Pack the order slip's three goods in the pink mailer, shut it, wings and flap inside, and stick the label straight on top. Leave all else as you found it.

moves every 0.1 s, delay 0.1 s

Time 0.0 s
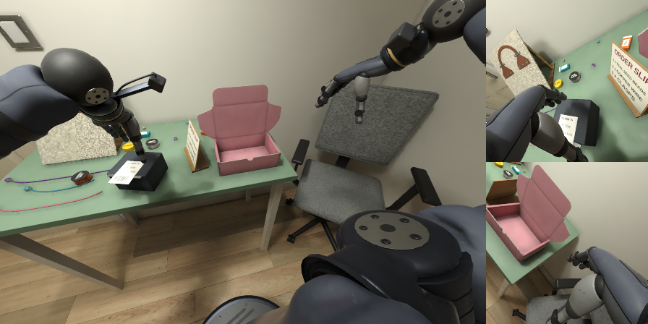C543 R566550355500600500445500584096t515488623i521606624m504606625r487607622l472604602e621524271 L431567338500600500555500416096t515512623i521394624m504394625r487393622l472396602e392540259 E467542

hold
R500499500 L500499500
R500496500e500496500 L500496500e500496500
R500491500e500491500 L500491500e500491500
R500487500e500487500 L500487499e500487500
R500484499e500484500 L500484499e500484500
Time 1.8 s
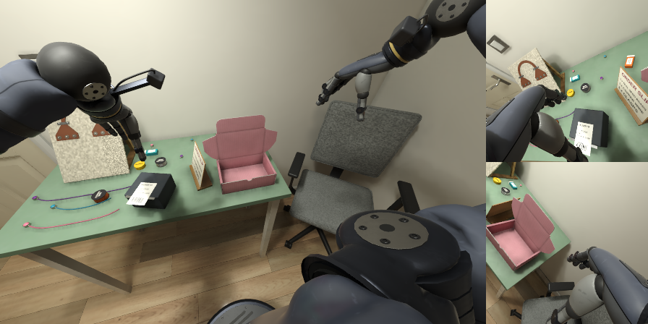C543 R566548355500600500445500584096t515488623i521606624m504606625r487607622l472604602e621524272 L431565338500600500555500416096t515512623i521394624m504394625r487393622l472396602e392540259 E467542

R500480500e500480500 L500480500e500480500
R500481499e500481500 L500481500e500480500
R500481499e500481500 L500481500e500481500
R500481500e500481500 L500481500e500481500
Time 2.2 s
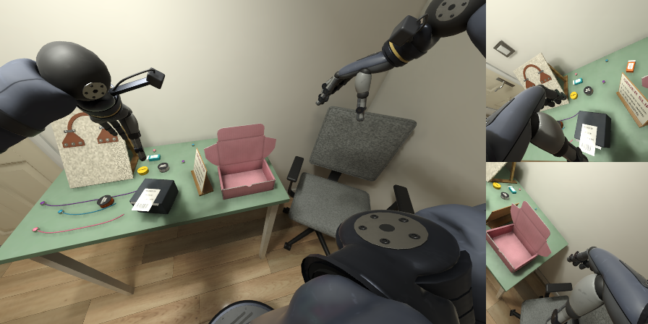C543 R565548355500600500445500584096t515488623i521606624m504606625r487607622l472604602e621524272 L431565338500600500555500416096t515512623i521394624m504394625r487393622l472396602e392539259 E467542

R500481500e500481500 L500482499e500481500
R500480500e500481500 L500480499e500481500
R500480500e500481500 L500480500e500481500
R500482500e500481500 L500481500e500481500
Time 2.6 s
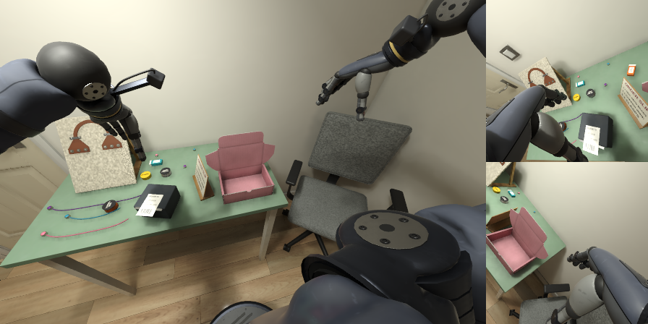C543 R566548355500600500445500584096t515488623i521606624m504606625r487607622l472604602e621524272 L431565338500600500555500416096t515512623i521394624m504394625r487393622l472396602e392539259 E467542

R500481500e500481500 L500481500e500481500
R500481500e500481500 L500482500e500481500
R500481499e500481500 L500481500e500481500
R500481499e500481500 L500481499e500481500
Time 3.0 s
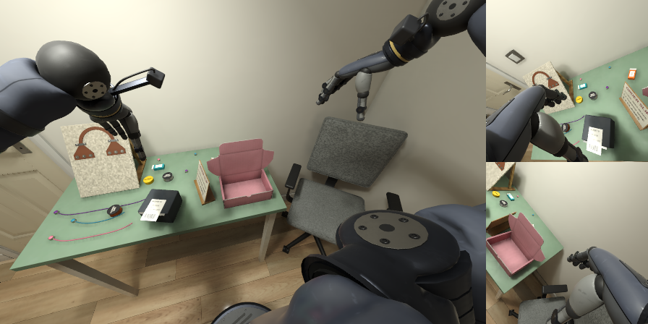C543 R566548355500600500445500584096t515488623i521606624m504606625r487607622l472604602e621524272 L431565338500600500555500416096t515512623i521394624m504394625r487393622l472396602e392539259 E467542

R500482500e500481500 L500482499e499482500
R500480500e500480500 L499480500e500481500
R499480500e500480500 L499480500e500480500
R500480500e500480500 L500480500e500480500
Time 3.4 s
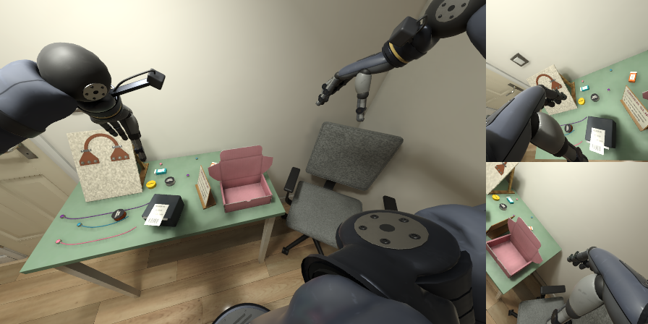C543 R566548355500600500445500584096t515488623i521606624m504606625r487607622l472604602e621524272 L431565338500600500555500416096t515512623i521394624m504394625r487393622l472396602e392540259 E467542

R500480500e500480500 L500480500e500480500
R500481499e500481500 L500481500e500480500
R500485499e501482499 L500485500e499482500
R500489500e501485499 L500489500e499486500
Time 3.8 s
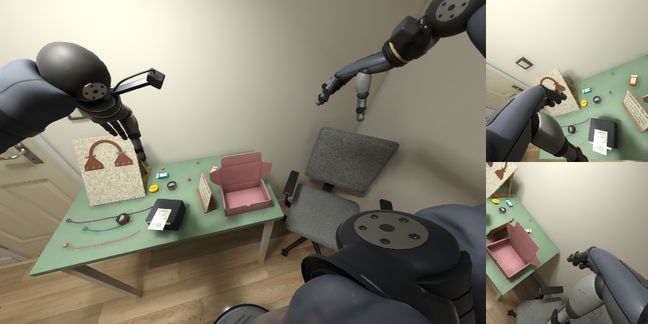C543 R566548355500600500445500584096t515488623i521606624m504606625r487607622l472604602e621524272 L431566338500600500555500416096t515512623i521394624m504394625r487393622l472396602e392540259 E467542

R500493500e500491499 L500493499
hold
hold
hold
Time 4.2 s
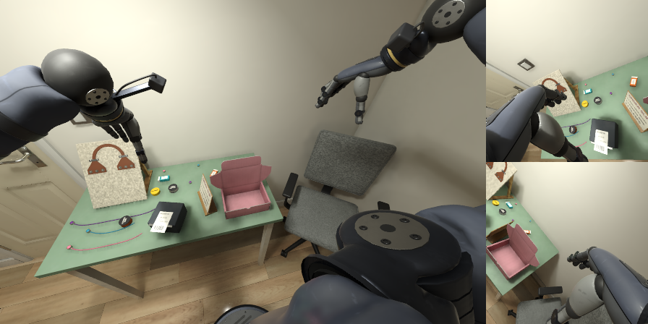C543 R566550355500600500445500584096t515488623i521606624m504606625r487607622l472604602e621524271 L431567338500600500555500416096t515512623i521394624m504394625r487393622l472396602e392540259 E467542

hold
L500499500 E502500
E518502
E548505
E581509
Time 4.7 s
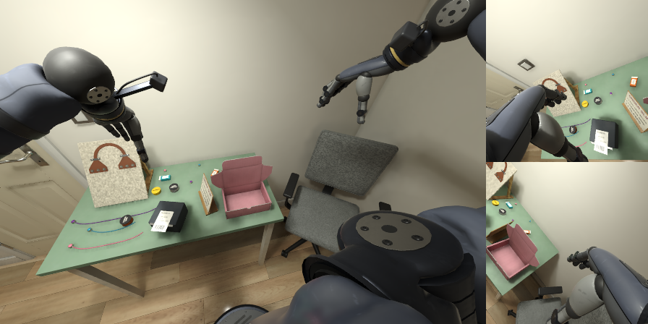C543 R568549354500600500447500585096t515488623i521606624m504606625r487607622l472604602e622524269 L433567339500600500553500415096t515512623i521394624m504394625r487393622l472396602e392540261 E468543

E607512
E617513
E609512
E584509
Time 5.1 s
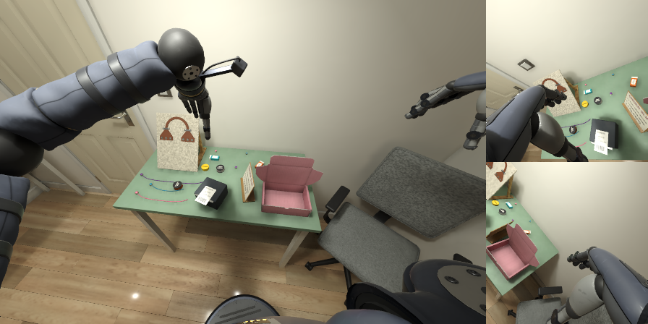C546 R612548317500600500485500599096t515488623i521606624m504606625r487607622l472604602e628523218 L482566357500600500515500401096t515512623i521394624m504394625r487393622l472396602e414539301 E491545

hold
L500500500
hold
hold
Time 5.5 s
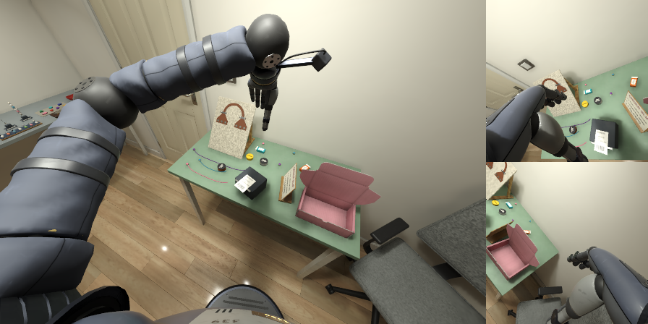C547 R632548283500600500513500599096t515488623i521606624m504606625r487607622l472604602e619523183 L519565358500600500487500401096t515512623i521394624m504394625r487393622l472396602e437539323 E507547

hold
hold
hold
B501500498
B505500490
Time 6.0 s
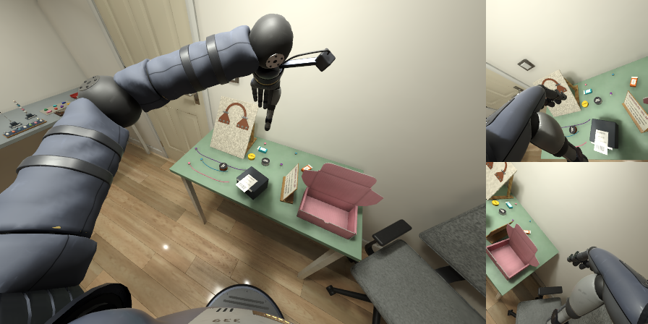C547 R632548282500600500514500599096t515488623i521606624m504606625r487607622l472604602e619523183 L520565358500600500486500401096t515512623i521394624m504394625r487393622l472396602e438539324 E508547

B511500475
B518499460
L503501502 B523499447
R503502501 L504501502 B528498439
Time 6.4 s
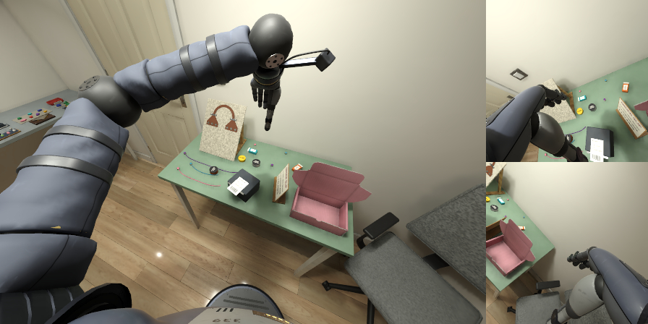C547 R632547282500600500514500599096t515488623i521606624m504606625r487607622l472604602e620523184 L520565358500600500486500401096t515512623i521394624m504394625r487393622l472396602e436539322 E508547

B531498433
B532498431
B531498432
R500499499 B528498436
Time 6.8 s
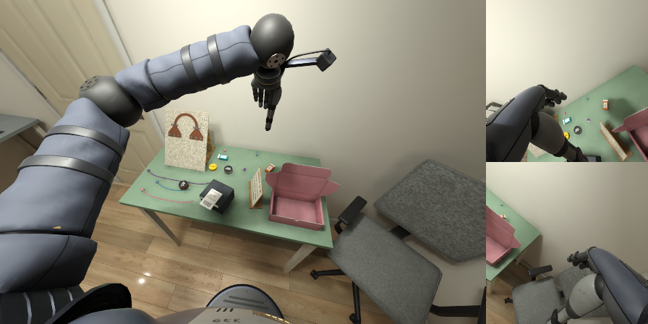C547 R632548281500600500514500599096t515488623i521606624m504606625r487607622l472604602e620523183 L520565357500600500486500401096t515512623i521394624m504394625r487393622l472396602e435539320 E508547

R500499499 B525498445
B520499457
B514499471
R498499500 L497499499 B507500485
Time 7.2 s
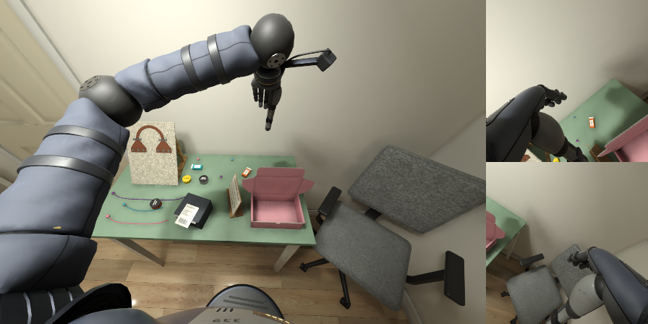C547 R632548281500600500514500599096t515488623i521606624m504606625r487607622l472604602e618523182 L520565357500600500486500401096t515512623i521394624m504394625r487393622l472396602e438539323 E508547

R497499500 L496499498
hold
hold
hold
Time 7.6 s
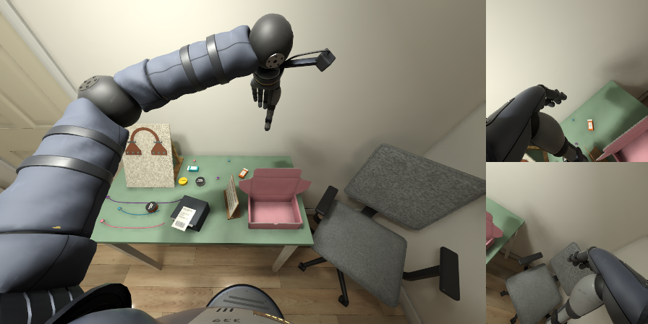C547 R632548282500600500514500599096t515488623i521606624m504606625r487607622l472604602e620523183 L520565358500600500486500401096t515512623i521394624m504394625r487393622l472396602e439539324 E508547

R501500501
hold
hold
hold
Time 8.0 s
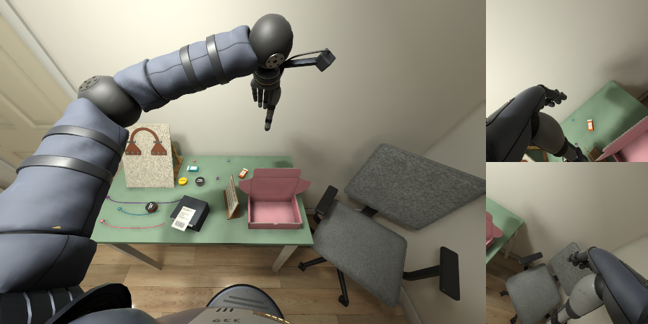C547 R632548282500600500514500599096t515488623i521606624m504606625r487607622l472604602e619522182 L519565357500600500486500401096t515512623i521394624m504394625r487393622l472396602e438539323 E508547

hold
Lr500502501
Li501500500m501500500r500525500l501510505
Li502500500m502500500r501555484l504540505
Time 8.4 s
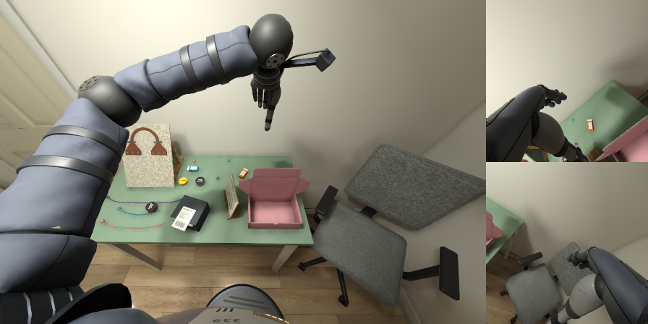C547 R632548282500600500514500599096t515488623i521606624m504606625r487607622l472604602e619522183 L520565358500600500486500401096t515512623i521394624m504394625r487402623l472398604e438539324 E508547

Li502500500r502558458l507562483
Lr502535448l506550456
Lr501511464l503521457
Ll500501478
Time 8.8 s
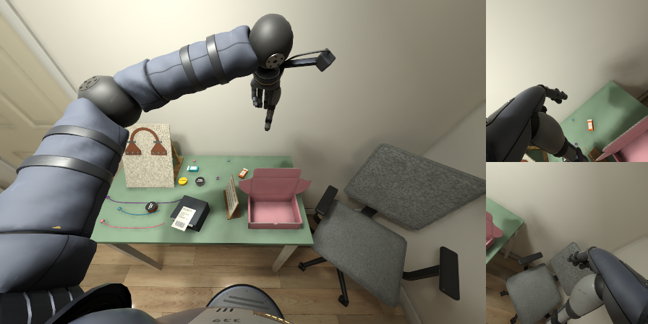C547 R632548282500600500514500599096t515488623i521606624m504606625r487607622l472604602e619522183 L520565358500600500486500401096t515512623i523394624m506394625r490460574l479463575e438539324 E508547

Lr500500496l500499495
Ll501500498
Rr500498500 Ll501500498
Ri501500500m501500500r500475500l501490505
Ri502500500m502500500r501445484l504460505 Ll500500498
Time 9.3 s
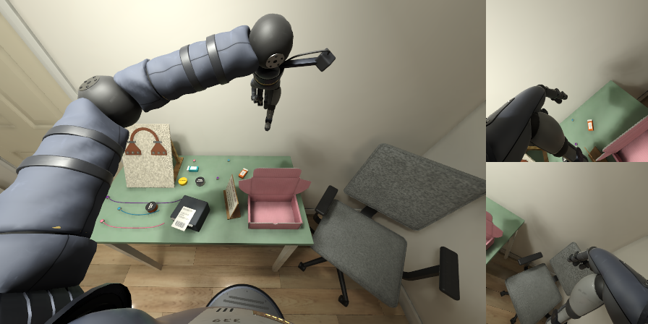C547 R632548282500600500514500599096t515488623i521606624m504606625r487604622l472604602e619522183 L520565358500600500486500401096t515512623i523394624m506394625r490460566l479461562e438539324 E508547

Ri502500500r502442458l507438483
Rr502465448l506451456
Rr501489468l503479457
Rl500499478
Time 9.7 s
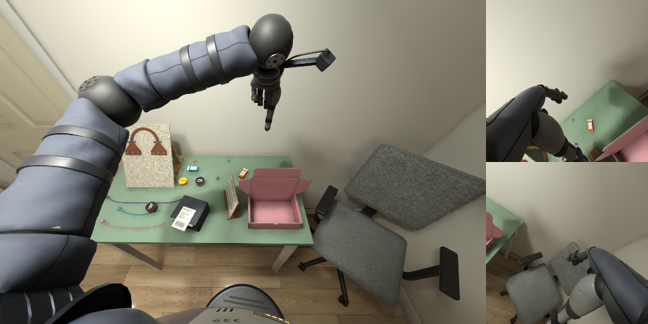C547 R632548282500600500514500599096t515488623i523606624m506606625r489540574l479538575e619522183 L520565358500600500486500401096t515512623i523394624m506394625r490460566l479461560e438539324 E508547

Rr501500498l500500495
Rr501500498l500500498 L497502500t500495501i500508501m500505500
Rr500500498 L489510502500501501500t500488501i500515501m500512500
Rr500500497l500501497 L479520505501502503500t500488501i501514500m500512500
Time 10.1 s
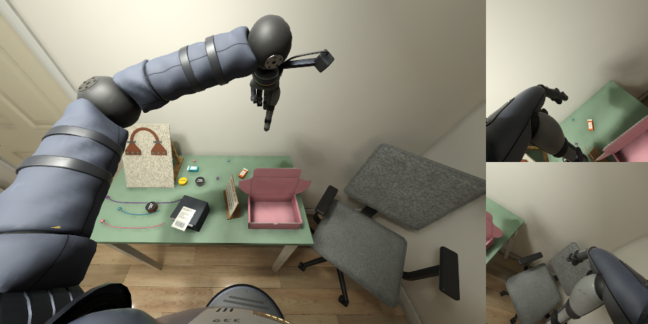C547 R632548282500600500514500599096t515488623i523606624m506606625r490540569l479539562e619523183 L519566358500600500486500401095t515509624i523400625m506397625r490460566l479461560e438539324 E508547

L470528507501502504500t500487500i501510500m500512500
L465532507501502504500t500495500i500505500m500505500
L463535507501503505500t500495500m500505500
L464535507502503505500t500497500m500501500e468516492
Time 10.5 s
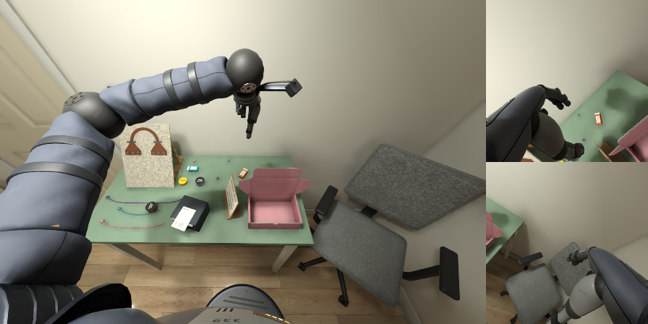C547 R632548282500600500514500599096t515488623i523606624m506606625r490540567l478539560e619523183 L505579361494600502483501402069t515496624i524413625m506410625r490460566l479461560e427546323 E508547

L464535507502503505500t500490500i500504500m500504500r500500498l500499498e468515490
L464534507501503505500t500498500i500502500m500502500r501500500l500500499e470514489
L464534507501502505500t500492500i500504500m500506500r500500498l500500498e472513487
L464534508501502505500t500503500i500498500m500501500r500500501l501500501
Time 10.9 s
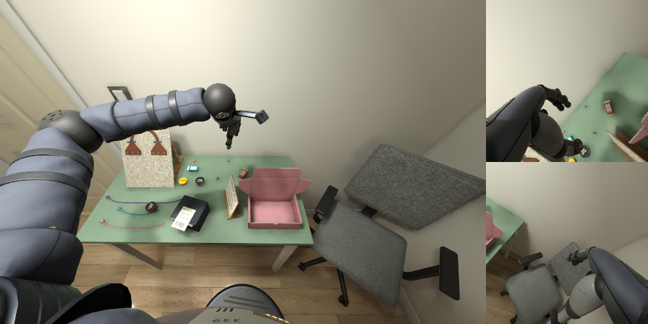C547 R632548282500600500514500599096t515488623i523606624m506606625r490540567l478539560e619523183 L489594364486599505478501402060t515490624i524416625m506414625r490460565l478461559e413553319 E508547

L463535508501503505500
L464535507501503505500
L464535507502503505500
L464534507502503505500
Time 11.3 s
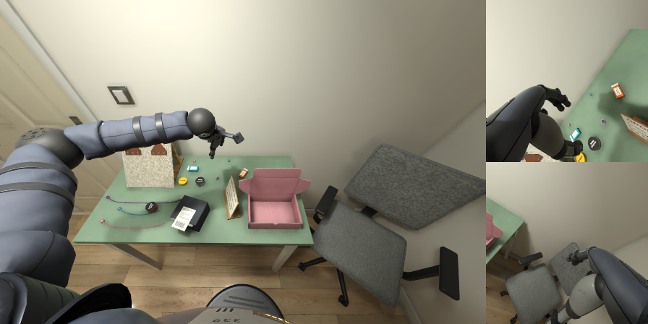C547 R632548282500600500514500599096t515488623i523606624m506606625r490540567l478539560e619523183 L473610368479597507474501404063t515492624i524414625m506415625r490460566l479461560e401559312 E508547

L464534507502502505500
L464535507501502504500e483509485
L464535507501503504500e484508485
L464534508502503505500e486508486
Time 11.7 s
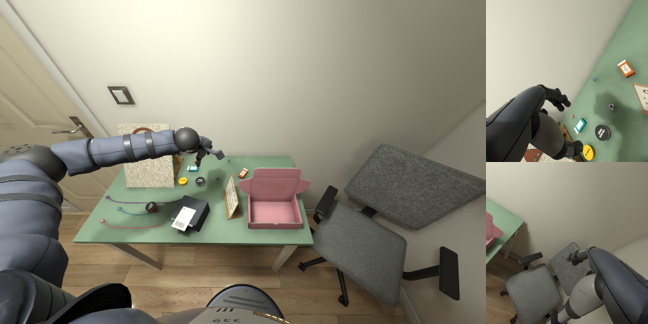C547 R632548282500600500514500599096t515488623i523606624m506606625r490540567l478539560e619523183 L456625371472596510470501405063t515492624i524414625m506414625r490460566l479461560e393564305 E508547

L464534507502503505500e489507488
L464535507501502505500
L464535507501502505500
L464535507502503505500
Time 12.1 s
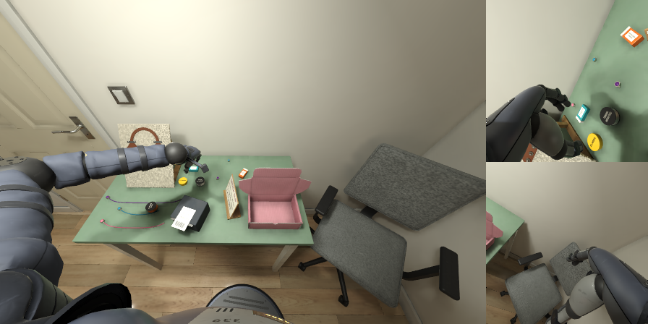C547 R632548282500600500514500599096t515488623i523606624m506606625r490540567l478539560e619523183 L438643375464593513465500406063t515492624i524414625m506414625r490460566l479461560e387569299 E508547

L464534508502503504500
L466532507502502504500
L473526505501502504500
L481518503501502503500
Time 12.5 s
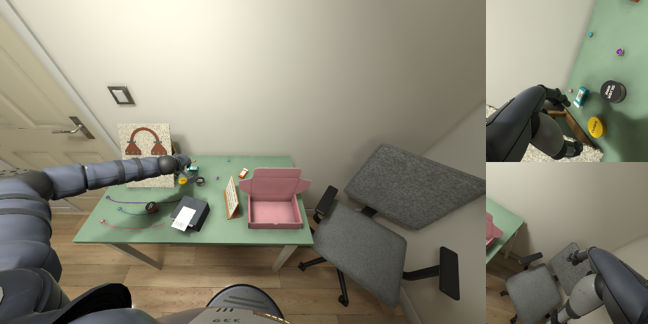C547 R632548282500600500514500599096t515488623i523606624m506606625r490540567l478539560e619523183 L423657378459590517462500408063t515492624i524414625m506414625r490460566l479461560e385573296 E508547

L491509502
hold
L501499500
hold
